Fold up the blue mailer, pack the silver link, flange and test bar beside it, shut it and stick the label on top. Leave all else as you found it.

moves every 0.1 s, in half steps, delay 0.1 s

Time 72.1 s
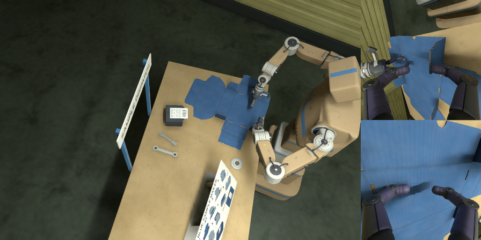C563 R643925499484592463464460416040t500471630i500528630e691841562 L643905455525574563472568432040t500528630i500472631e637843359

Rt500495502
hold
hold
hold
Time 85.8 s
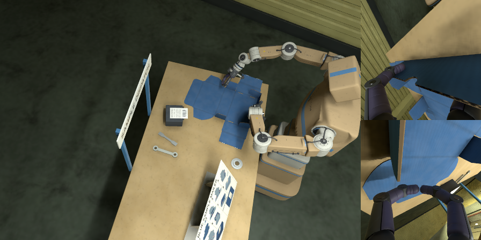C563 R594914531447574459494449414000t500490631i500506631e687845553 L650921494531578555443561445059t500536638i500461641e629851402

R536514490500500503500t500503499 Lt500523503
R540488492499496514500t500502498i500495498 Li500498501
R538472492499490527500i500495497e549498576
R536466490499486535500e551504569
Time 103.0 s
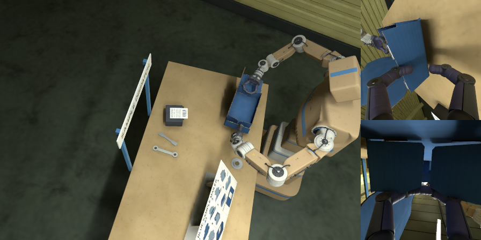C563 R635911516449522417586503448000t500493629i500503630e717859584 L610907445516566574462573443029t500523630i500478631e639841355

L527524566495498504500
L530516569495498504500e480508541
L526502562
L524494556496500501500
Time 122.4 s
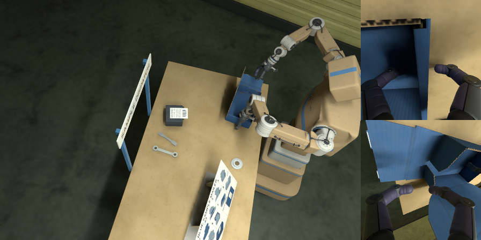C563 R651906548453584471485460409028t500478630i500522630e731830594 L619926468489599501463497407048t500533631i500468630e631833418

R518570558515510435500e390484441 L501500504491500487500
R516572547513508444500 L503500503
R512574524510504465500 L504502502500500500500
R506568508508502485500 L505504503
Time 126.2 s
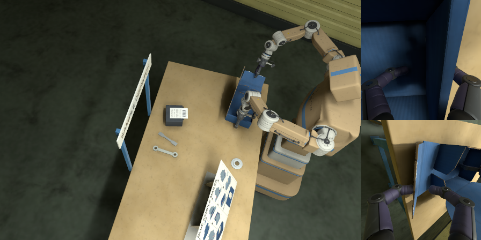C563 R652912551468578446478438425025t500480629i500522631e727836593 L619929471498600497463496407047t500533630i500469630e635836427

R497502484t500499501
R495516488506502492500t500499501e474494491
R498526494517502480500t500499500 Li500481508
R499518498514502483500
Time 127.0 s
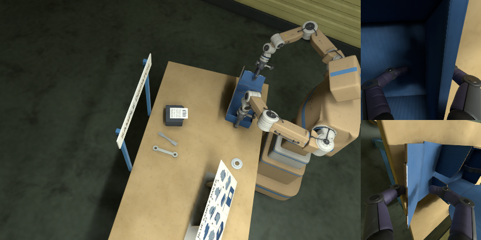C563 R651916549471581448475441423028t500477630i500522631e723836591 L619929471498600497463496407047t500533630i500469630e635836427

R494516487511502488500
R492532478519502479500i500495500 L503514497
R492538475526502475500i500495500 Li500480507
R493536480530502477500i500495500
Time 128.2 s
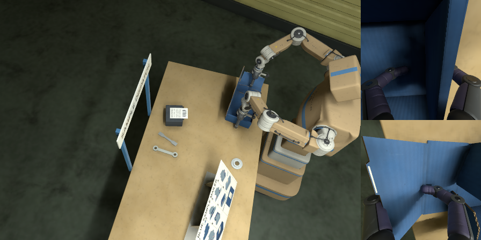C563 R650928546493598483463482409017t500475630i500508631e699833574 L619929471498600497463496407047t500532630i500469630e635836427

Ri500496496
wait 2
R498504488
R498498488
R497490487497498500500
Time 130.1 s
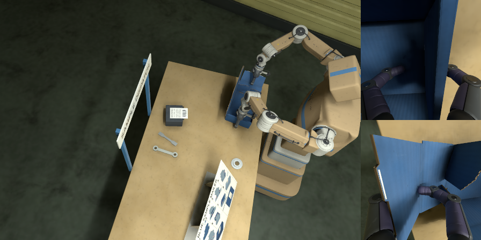C563 R649921544492598480463479410001t500483630i500501628e701829575 L619928471499600498463498407055t500532630i500461633e635836426

R499490490 L506514498496500501500i500493502
R497480484498498501500 L509526495494500502500i500494502
R493470477 L509526492491500502500t500500501i500495503
R490462469498500501500 L508522491i500495505
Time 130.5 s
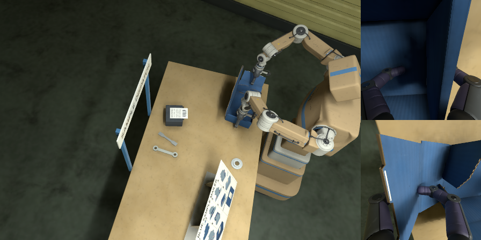C563 R648919543492598480463478410000t500483630i500500628e701829575 L619929472498600497463497407053t500532630i500463630e635836427

R488458461502500499500 Li500495506
R482456455506500498500 L507520489496500501500i500495507
R480460449509500498500 Lt500500499i500495508
R479466444509498498500t500511494i500498498 Li500495509
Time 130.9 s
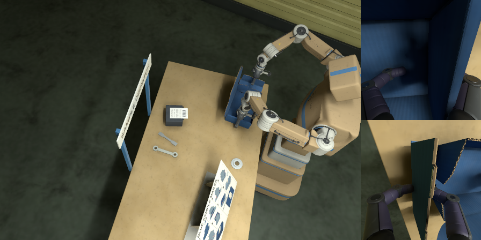C563 R646912537493598483463481409004t500478633i500499628e698825571 L619929472498600497463497407051t500533631i500465628e635836427

R479474444507498496500t500512493 Li500495508
R483488452507500496500t500509495i500496497
R489496465t500508497i500493496 L505518490i500494509
R494500481
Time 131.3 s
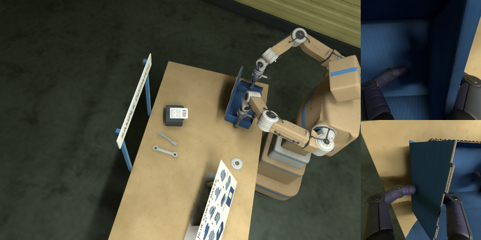C563 R642907527495599489463488408004t500483628i500504629e691821560 L619929472498600498463497407051t500534630i500467629e635837427

R499502493500500500500 Lt500498499i500495509
Rt500506500i500490494 Li500495509
hold
Rt500505500i500491494
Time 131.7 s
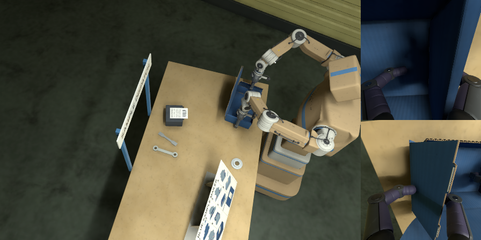C563 R642907526495599490463489408004t500483628i500504630e690820558 L619929472498600498463497407050t500534630i500467629e635837427

R499502493493500504500t500502500i500496498 Li500494509
R498500491482500507500t500499500i500501500
R498496491477500509500t500497500i500502500 Lt500498500
R499492493477500509500t500495500i500504499 Li500494509
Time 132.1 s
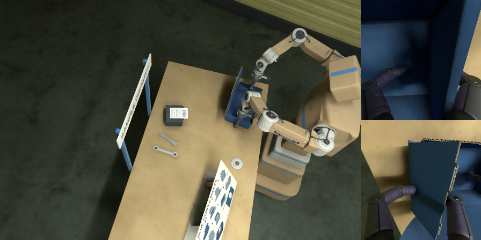C563 R641906525493598483463481409007t500482628i500505631e691821561 L619929472499600498463497407050t500534630i500467630e635837427

R499484496475500511500t500489502i500517499 Lt500497500
R500476497472500510500t500489503i500517500 Lt500497500i500494509
R502458496470500515500t500491503i500512501e545504553 Lt500497501
R501438492471498522500t500495502 Li500495509
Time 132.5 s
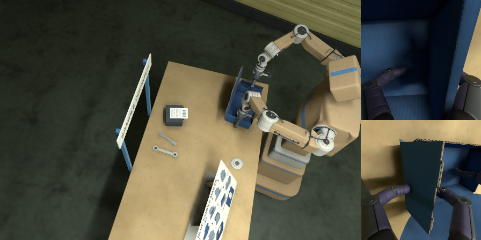C563 R641903524485593465465463414033t500470631i500520630e698824571 L619929472499600498463497407050t500533631i500467630e635837427

R491442471476498521500
R478464440483498514500t500501500
R469502424495500504500t500503498 Lt500497500
R469536424505500493500t500504498
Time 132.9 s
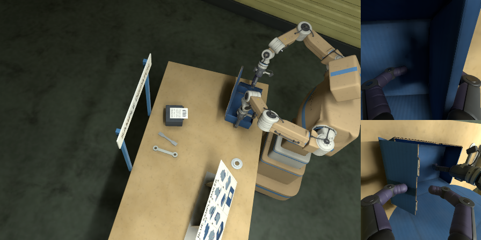C563 R638893516475584452472447420038t500467632i500522631e704825577 L619929472498600498463497407049t500533632i500468630e635837427

R476562441514502486500t500503498
R485578458521502482500t500503499
R499538493512500492500t500502500
R516474531492500509500t500501501e535494554
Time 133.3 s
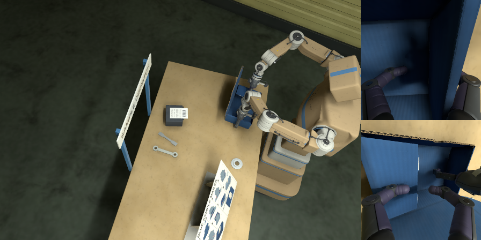C563 R633906505484591462467458415034t500471629i500522631e691828562 L619929472498600498463497407049t500533632i500467631e635836427

R529442565477500522500e581496607
R538446578475498526500t500500501e600506612 Li500495508
R539464583475496526500e608520603
R540480587477496525500t500500501
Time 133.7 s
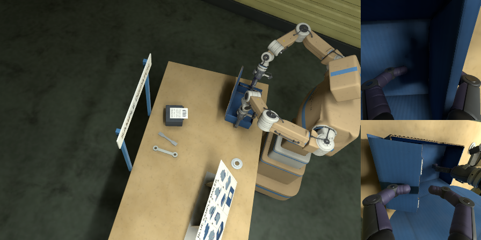C563 R639896518471581450475443422033t500472630i500522631e704828578 L619929472498600497463497407049t500533632i500467631e635836427

R541494591478496524500
R542504593478496521500
R542512596483496514500 Li500494507
R538514591t500503499
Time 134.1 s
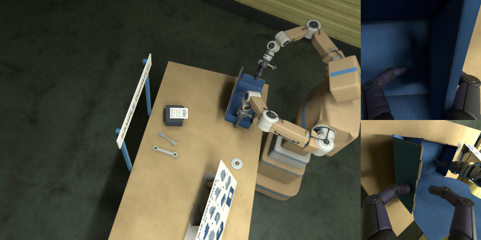C563 R647896538461567437487428432033t500472631i500522631e726835592 L619929472498600497463497407049t500533633i500467631e635837427

R527510563t500505499
R514504525
hold
R500498497
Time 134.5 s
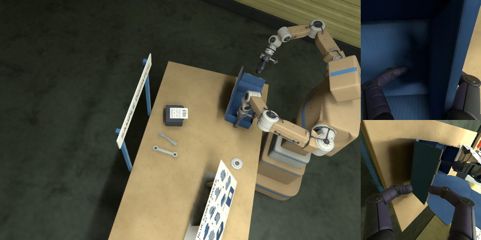C563 R651898549460565435488427433028t500477630i500522631e735837595 L619929472498600497463497407050t500533632i500467630e635837427

R500498497
R497522490 Li500495507
R492558478e479520491 Lt500497499
R485564460503502500500 Lt500497500
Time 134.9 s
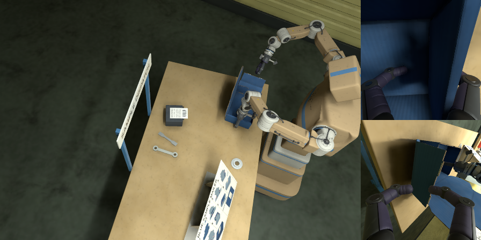C563 R651900548461565436488427433028t500477630i500522631e734837595 L619929472498600497463497407050t500533632i500467630e635837427

R479548444504502499500
R477528436504502499500
R476516431504502499500
R476508434504502499500
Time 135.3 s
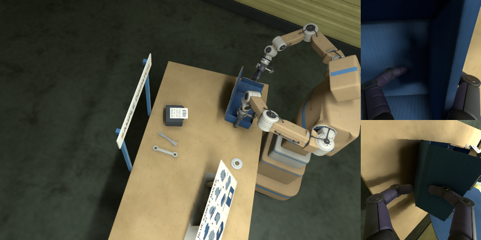C563 R647910538461567437487428432028t500477630i500522631e727842592 L619929472498600497463497407049t500533633i500467630e635836427

R478500443504500499500
R480496449506500495500
R481496453509502489500
R486498465519506489500
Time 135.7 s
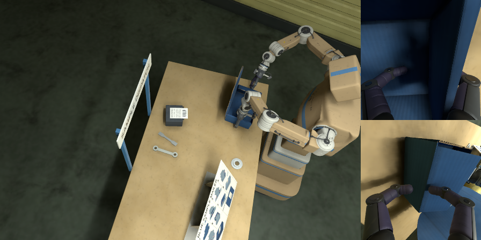C563 R642911526462570439486430430028t500477630i500522630e718843588 L619929472498600497463497407049t500533633i500467630e635836427

R492504475531506490500i500505504
R497510484538506489500i500508506e445462463
R501512492539508490500i500506505e444460458
R503514495540508492500i500504504 Li500496507
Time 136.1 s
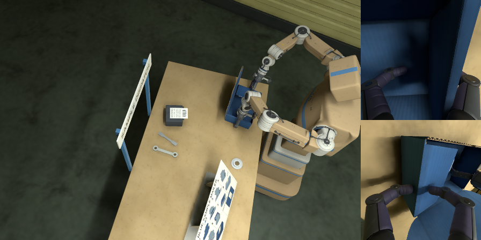C563 R640913522466584457477449417028t500477630i500522630e709838582 L619929472498600497463497407049t500533633i500467630e635836427

R503518495539508493500i500502503
R505522496539510496500
R506524495541510499500i500499501
R507526496541510502500i500499500
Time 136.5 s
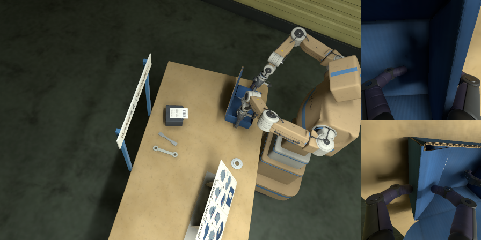C563 R641916521467592480471470409033t500477630i500527633e698832572 L619929472498600497463497407049t500533633i500467630e635836427

R507528496539512506500t500502500i500494497
R507528499537512510500t500503499i500491496
R507526499537510513500i500491496 Li500497507
R504518499527508511500t500502499
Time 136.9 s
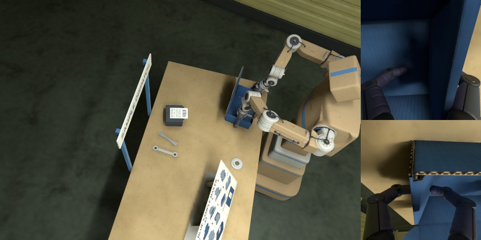C563 R642922522462592511464496407027t500479629i500523630e688832558 L619929472498600497463497407049t500533633i500467630e635836427

Rt500503499
Rt500503499i500496499
hold
Ri500497500
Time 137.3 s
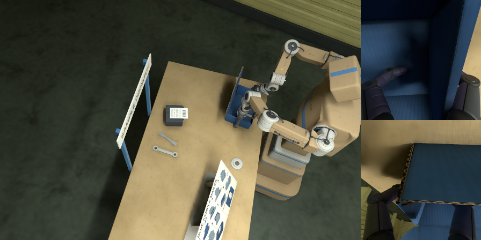C563 R642924522459589520461503408024t500480629i500520629e685834550 L619929472498600497463497407049t500533633i500467630e635836427

R503500500501500502500t500505498i500493498
R504502502501500504500t500506498i500492498 Lt500498499
R504504505501498507500t500507497i500491497
R504504505501498507500i500489497 Li500498507
R505504506501498507500t500507497 Lt500498500
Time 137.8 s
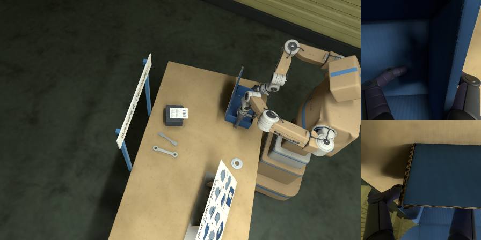C563 R642924522455587520462502408023t500482629i500521629e685834551 L619929472498600497463497407050t500533632i500467630e635836427

R505506506501498507500i500487496
R505506506t500507497
R505506506501500502500i500486495
R504506505t500507496i500485494
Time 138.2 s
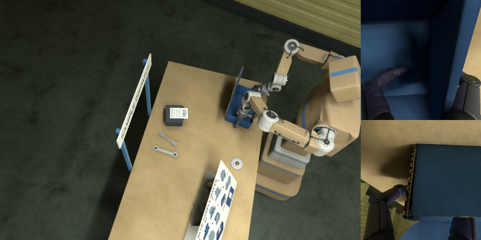C563 R642924522451585519463499407021t500483628i500521629e685835552 L619929472498600498463497407050t500533632i500467630e635837427

hold
Rt500508496i500483494
hold
Rt500509495i500482493
Ri500481492
Li500499507
Rt500510494i500480491
hold
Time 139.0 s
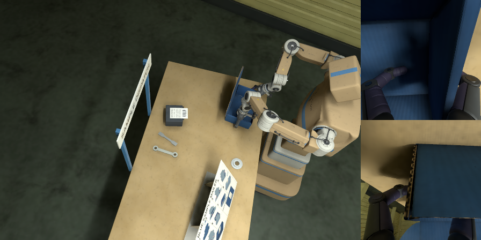C563 R642924522450584519463499407021t500483628i500521629e685835552 L619929472498600498463497407050t500533632i500467630e635837427

R504504505t500511493i500478490
R504502505
R505500506t500512493i500477489 Lt500497500
R505496506
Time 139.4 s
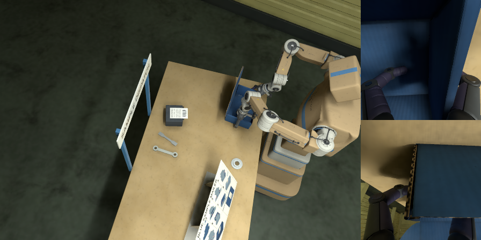C563 R642924522450585519463499407020t500484628i500521629e685835552 L619929472498600498463497407050t500533632i500467630e635837427

Rt500512492i500476488
Rt500514491i500475487
Rt500515491i500476487
Rt500515491i500479488
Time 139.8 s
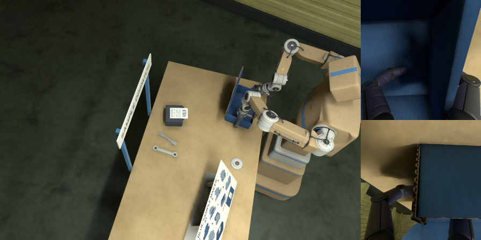C563 R642924523451585520463500407010t500487627i500514629e686835552 L619929472498600497463497407049t500533633i500467630e635836427

Rt500515492i500483492
R500496497
Rt500512492i500485492
Rt500510493i500487494
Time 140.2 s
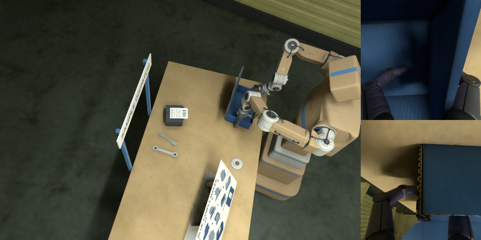C563 R643923524451585520463500407004t500490628i500511629e686834553 L619929472498600497463497407049t500533633i500467630e635836427

Rt500507495i500491497
R499504498t500505496i500495498
R499512496501500504500t500504497i500497499e496506493
R500520497502500506500i500498500
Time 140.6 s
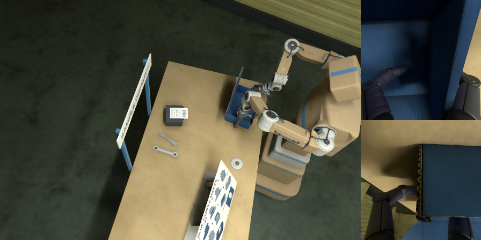C563 R643924524450585520463500407004t500490628i500511630e686835553 L619929472498600497463497407049t500533633i500467630e635836427

R500524494502500506500
R499526496502502506500t500506497i500495498
R500524494502500506500
R500524494t500504500i500491495 L505522490
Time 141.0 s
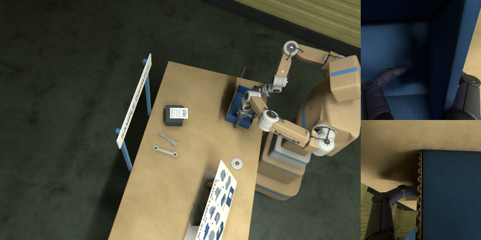C563 R642927524447582522462500407005t500490627i500511630e685837551 L619929472498600497463497407049t500533633i500467630e635836427

Rt500505499i500491494
hold
Ri500492495
R500522497
hold
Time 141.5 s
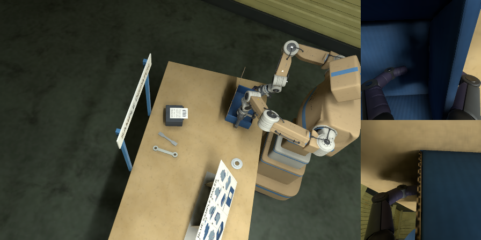C563 R642927524447583520463500407005t500489628i500510629e685837552 L619929472498600497463497407049t500533633i500467630e636837428

Ri500493496 Lt500498500i500502505
R500518497t500502499i500497498 L504526486t500500499i500505502
R500512497503502503500t500499500i500501500 L500530482496500501500i500506501
R500506497501502502500t500497500i500502500 L498534476497500500500t500500499
R500500497t500495501i500504500 L495534473499502498500i500505503
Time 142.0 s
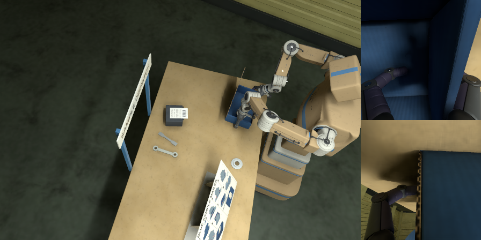C563 R643927523449583520463500407007t500488628i500511629e685837552 L619930471499600498463498407047t500532631i500469627e635837427

R499494496501500502500t500487502i500513500 L494536471499502498500
R499490496502500499500t500489503i500515501 L494538468
R499478498499502493500t500492502i500510501 L495514473497500500500
R499464498497500487500i500504501 L496478477t500502503i500498506
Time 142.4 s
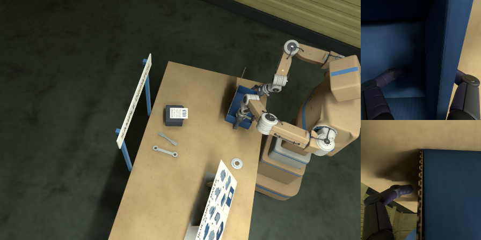C563 R643926523450584520463500407031t500476630i500524630e685836551 L618931469499600500462500407039t500527627i500471625e633838423

R499456498494500484500 L500444484t500499501i500501504
R503454497493500482500 L505418496t500492498i500506499e499436496
R501440502491500477500e512450514 L507408499t500492498i500509497e507426499
R495424504488500471500e514430504 L506410498t500501501i500500501e511428501
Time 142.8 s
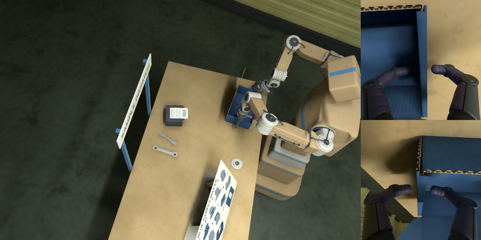C563 R642917523461590516463500407034t500474631i500525631e687829554 L618919467499600499462499407035t500526629i500474629e632830420

R488408505486500468500e516418494 L500416484498498501500t500500501i500501501e509434489
R487400503486500468500e516418481 L496428464498494501500t500503501i500498502e508438472
R490392501489500481500e519426482 L492456438498490501500t500499500i500504500e499456449
R497382500e530422485 L489484413498488501500t500500501i500500501e488478427
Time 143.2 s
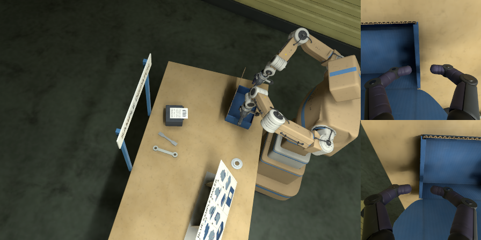C563 R641899524481598508463500407034t500474631i500525631e690813554 L617903463498600499465498406034t500526630i500475630e634815416

R503380503496498501500e538422492 L486500397498486501500
R506382508497498503500e543426492 L486504394498484504500
R515388524498500504500e554430502 L485504395498484504500
R526398540498500504500e558442516 L486504397498484504500
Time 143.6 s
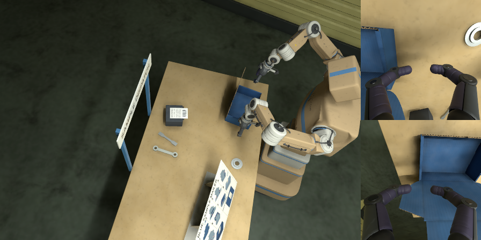C563 R641874525480598505463497407034t500474631i500525631e698796552 L613903441496600498475497403033t500525630i500476630e632812398

R539414561498500504500e564458538 L486504397497484503500
R546428579498498504500e574464544 L486502399498486504500
R551442591498498504500e580470548 L486504397498484504500
R555450592498500504500e578482549 L486504397498484504500
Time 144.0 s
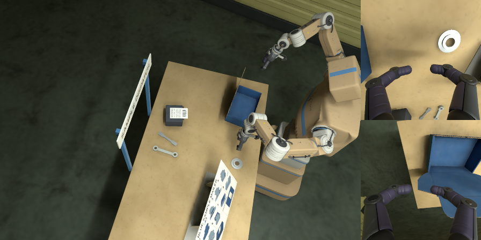C563 R649857539476597503464494407034t500474631i500525631e713786559 L610904420494600497486496401033t500525630i500476630e633813379

R555452592498500504500e573494546 L484502398498484504500
R555454595498500504500e571500540 L486504397498486504500
R553454594e561498529 L492502428498492504500
R552454592e551496517 L497500469
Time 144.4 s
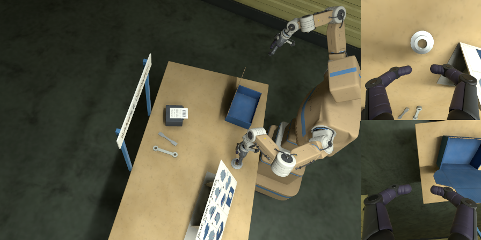C563 R659847558472596501465491407034t500474631i500525631e731783570 L606905398492600496497496400033t500525630i500476630e639816361

R541466570 L500498494498498501500
R520486533
hold
hold
